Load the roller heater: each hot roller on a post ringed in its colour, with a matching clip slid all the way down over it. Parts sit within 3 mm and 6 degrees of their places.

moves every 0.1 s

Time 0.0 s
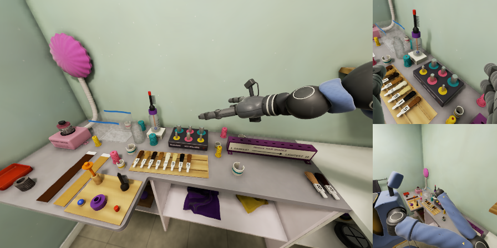C534 R535556364444543571579500562152t500408677i515590678m485590678e679561285 E517534

R498499499
R498497499
R499493499e502497494
R499487499e502491494
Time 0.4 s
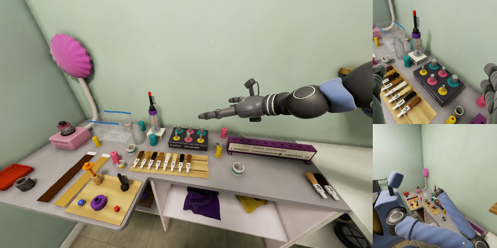C534 R535556364444543571579500561152t500408677i515590678m485590678e679562285 E517534

R498481499e503487495
R498478499e502484496
R498482500e502488496
R498481500e502487496
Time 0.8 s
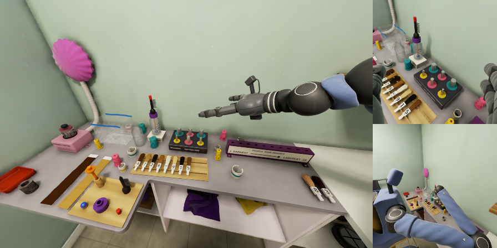C534 R535555364444543571579500562152t500408677i515590678m485590678e679561285 E517534

R498478499e502483495
R498476498e503481495
R498480499e503486495
R499481499e502486494
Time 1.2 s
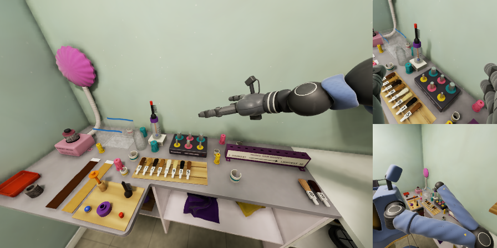C534 R535554364444543571579500562152t500408677i515590678m485590678e679560286 E517534

R499477499e503482494
R498478499e502482494
R498479499e502484495
R498480499e502486495
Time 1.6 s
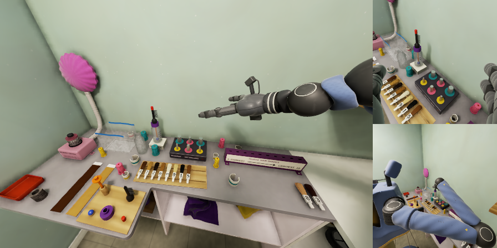C534 R535554364444543571579500561152t500408677i515590678m485590678e679561285 E517534

R498479499e502484494
R498477499e502482494
R498476499e502481494
R498477499e502482494
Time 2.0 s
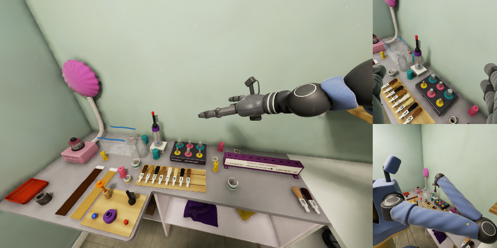C534 R535555364444543571579500562152t500408677i515590678m485590678e679561285 E517534

R498477499e502482494
R498477499e503483494
R498479499e503484494
R498485499e503489493
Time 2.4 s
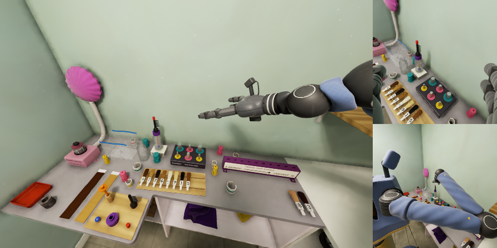C534 R535556364444543571579500562152t500408677i515590678m485590678e679562285 E517534

R498491499
hold
hold
hold
hold
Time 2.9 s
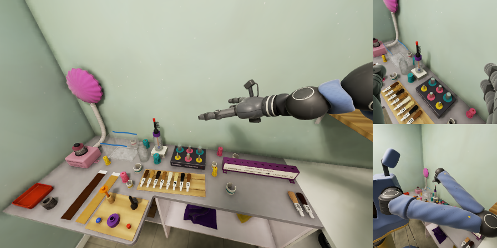C534 R535557364444543571579500561152t500408677i515590678m485590678e679562285 E517534

hold
R498498499 B500500505
B500500516
B500500529
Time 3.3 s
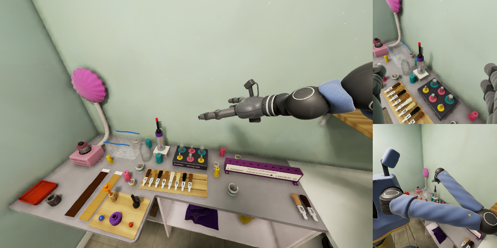C534 R535557364444543571579500562152t500408677i515590678m485590678e679562284 E517534

B500500542
B500500552
B500500561
B500500569
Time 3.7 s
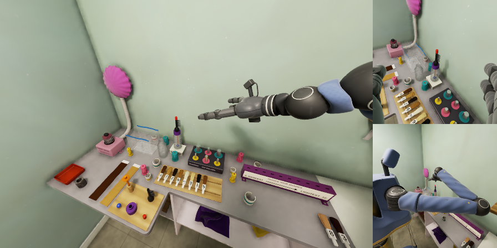C534 R535557364444543571579500562152t500408677i515590678m485590678e680562281 E517534

B500500573
B500500576
B500500575
B500500572
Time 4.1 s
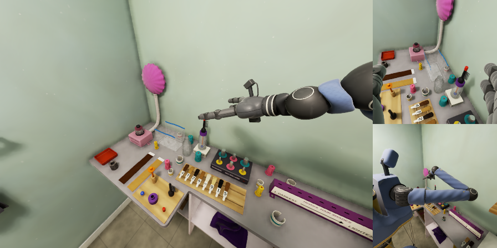C534 R535557364444543571579500562152t500408677i515590678m485590678e681562280 E517534

B500500568
B500500560
B500500549
B500500538
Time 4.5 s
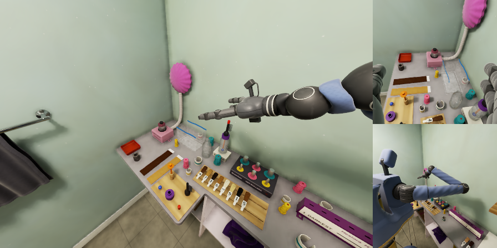C534 R535557364444543571579500561152t500408677i515590678m485590678e680561282 E517534

B500500525
B500500512
hold
hold
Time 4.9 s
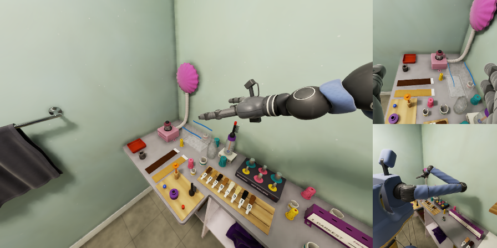C534 R535557364444543571579500561152t500408677i515590678m485590678e679562285 E517534

hold
hold
E499500
E486504
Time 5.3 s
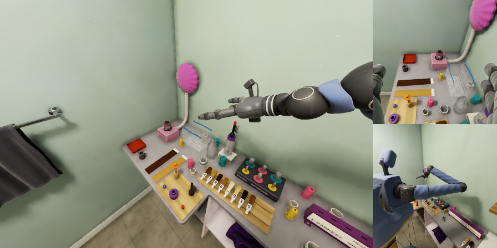C534 R535557364444543571579500562152t500408677i515590678m485590678e679562286 E517534

E458512
E424522
E398529
E389532
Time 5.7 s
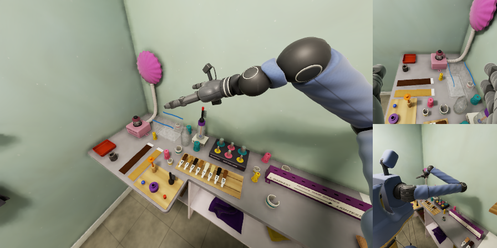C538 R499555369428543555561500580152t500408677i515590678m485590678e659560329 E503538

E399529
E428521
hold
hold
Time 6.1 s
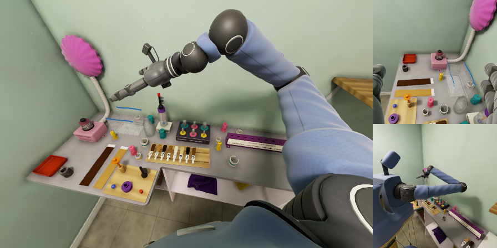C544 R449553360413543525528500596152t500408677i515590678m485590678e612558380 E482544

hold
hold
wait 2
R498500498t500501500i500499500m500499500
R494506499500501499500t500509500i500491500m500491500
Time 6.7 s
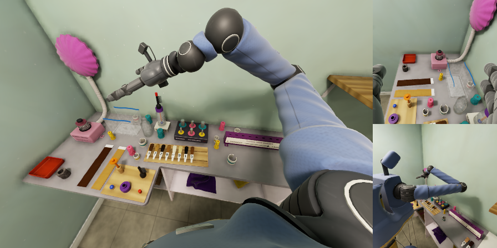C544 R448553359413543524527500596152t500409677i515589678m485589678e610558381 E481544

R487515501500502498500t500512500i500488500m500488500
R477526503499503496500t500511500i500489500m500489500
R470534504498504494500t500508499i500490499m500490499
R467538504498506493500t500506500i500489500m500489500
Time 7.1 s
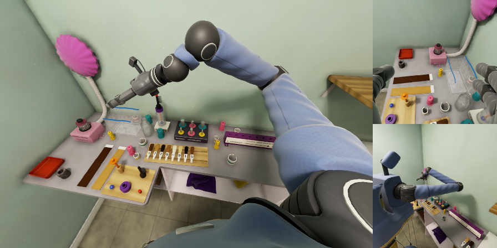C544 R438566362417549527532501595128t500423677i515574678m485574678e598561385 E481544

R467540505498507492500t500506500i500489500m500489500e459493513
R467540504497507491500t500506500i500488500m500488500e461478512
R469539504497508491500t500507500i500489500m500489500e460467509
R470540504497508491500t500508500i500489500m500489500e457472508
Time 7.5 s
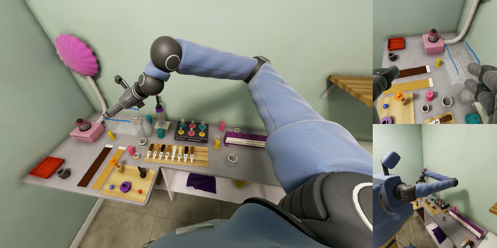C544 R426582364426559532540501591109t500430677i515561678m485561678e579553390 E481544

R470542505496508491500t500508500i500488500m500488500e455472506
R472543505495508491500t500509500i500488500m500488500e457469503
R476545504495508491500t500509500i500488500m500488500e458474501
R479546503496507491500t500509500i500495500m500495500e458495501
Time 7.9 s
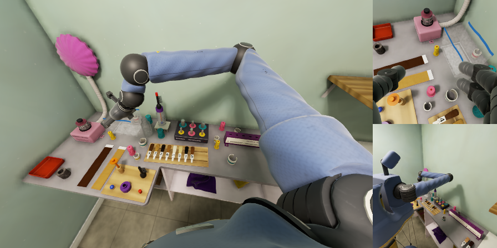C544 R414602367438570536551501586085t500440677i515548678m485548678e559541392 E481544

R482547502496507492500t500509500i500495500m500495500e461506500
R485549502495507493500t500509500e465500499
R488550501496506494500t500505500i500499500m500499500e469502498
R491545500497504495500t500506499i500493499m500493499
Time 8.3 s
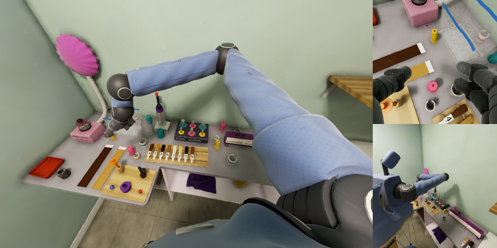C544 R408624369450578537559500581071t500450677i515544678m485544678e543541392 E481544

R496544499497503496500t500503500i500499500m500499500
R498530499499502498500t500501500i500499500m500499500
R499521498t500503500i500502500m500502500
R499509498
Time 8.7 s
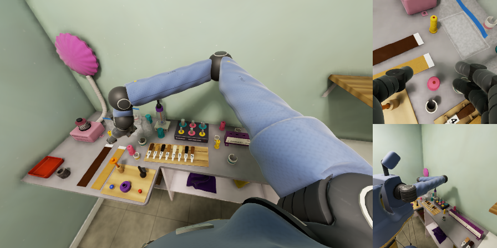C544 R407638369454581536562500579065t500454677i515542678m485542678e538549391 E481544

hold
R499499498
hold
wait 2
R499498498
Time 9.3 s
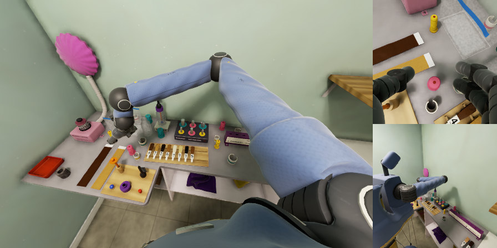C544 R407638369454581536562500579064t500455677i515542678m485542678e538549391 E481544

R499498497
R499498497
hold
hold
